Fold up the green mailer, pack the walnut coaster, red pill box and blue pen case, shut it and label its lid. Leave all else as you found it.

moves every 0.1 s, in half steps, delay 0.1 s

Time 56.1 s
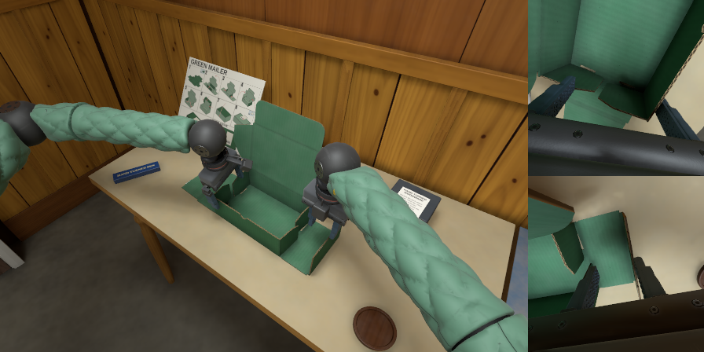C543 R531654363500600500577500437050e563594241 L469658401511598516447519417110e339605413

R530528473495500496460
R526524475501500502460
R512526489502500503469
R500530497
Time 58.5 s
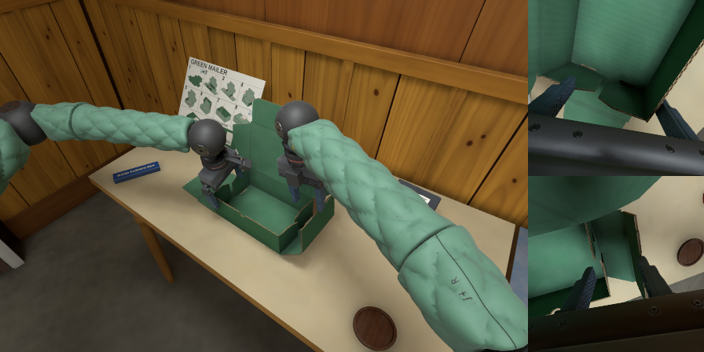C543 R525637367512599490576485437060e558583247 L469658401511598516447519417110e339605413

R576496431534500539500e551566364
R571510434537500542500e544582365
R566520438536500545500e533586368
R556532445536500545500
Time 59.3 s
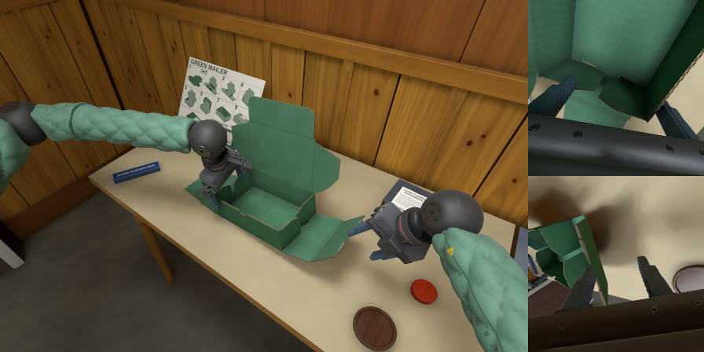C543 R550648344453580538562561450060e569615196 L470658400511598516446519418110e339605413

R500510497506500508500
hold
hold
hold
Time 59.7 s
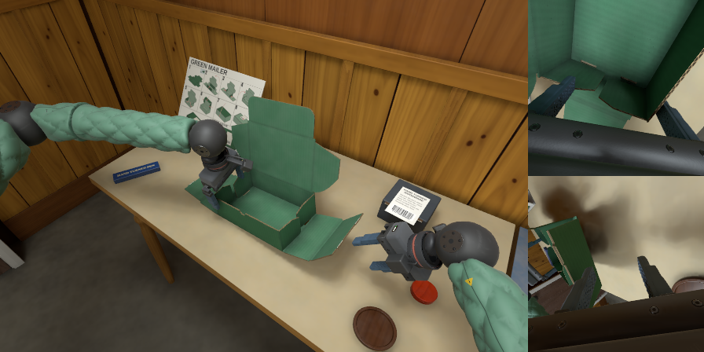C543 R551651343448574542557567453060e569617194 L469658401511598515446519418110e338605413

hold
R516504481 L499514496494498505496
R532512466500502500500e496504478 L504514495
R528518471 L505514494
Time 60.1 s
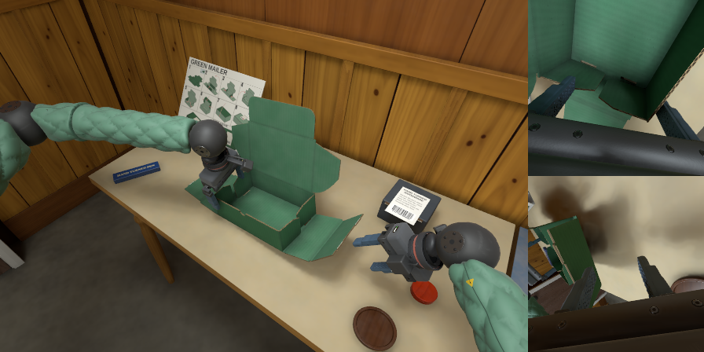C543 R552651342448574542558567453060e569618193 L470658400511598516446519418110e339605413

R513520488 L504514492
R505522494 L504514495
R505520494 L504514495
R507520492 L502518496
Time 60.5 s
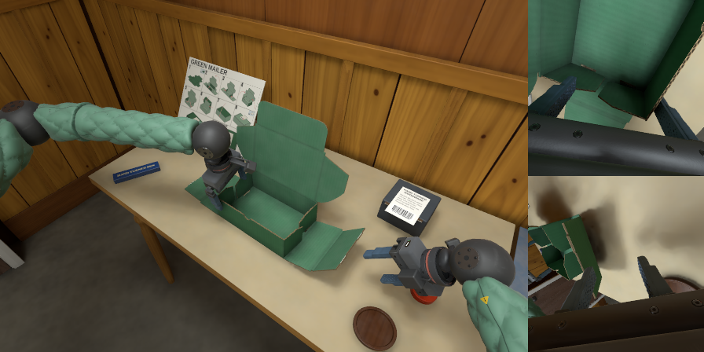C543 R557657337448574543557567453060e569619189 L472658399511598516446519418108e342605413

R505518494 L501520494492500503500
R503510498 L499522496
hold
hold
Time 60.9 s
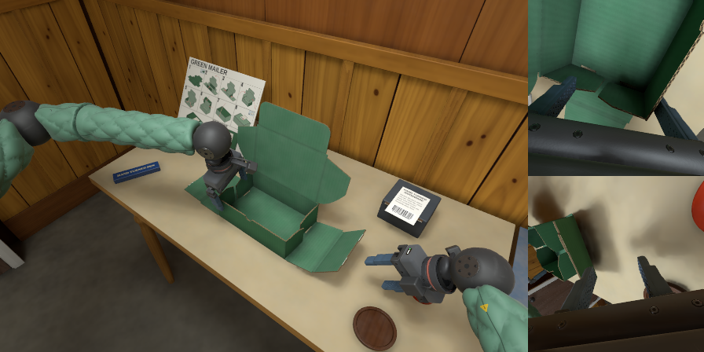C543 R558660337448574543557567453060e568620188 L472658399511598516447520417108e342605413

R497498500
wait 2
R476508525506498505503
R454520549511498512503
R437520560510498513503e505520554
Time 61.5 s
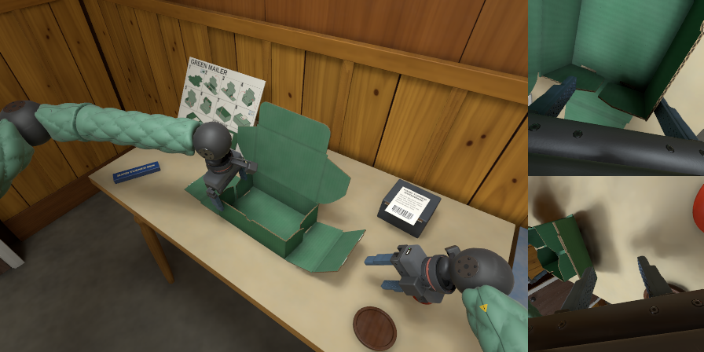C543 R557661338447573544556569454060e569621189 L472658399511598517447520417108e342605413

R433508557507500510500
R428500557
R426500558502500503500
R426498558504500502500e501508562
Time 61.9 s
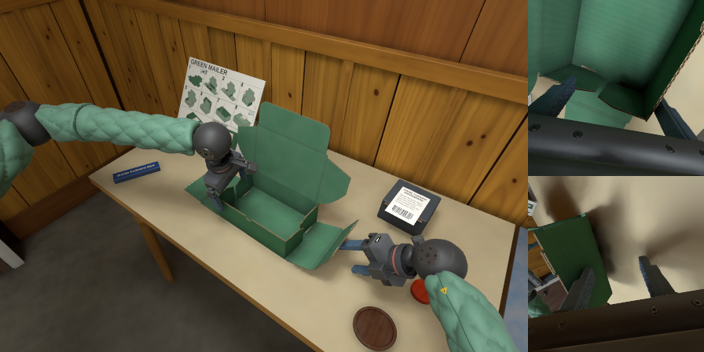C543 R541664353441566547551575459063e569625202 L472658399511598517447520417108e342605413

R428496554502500503509e500500560
R441474544498500497500
R454458532493498490500
R455452534490498487500
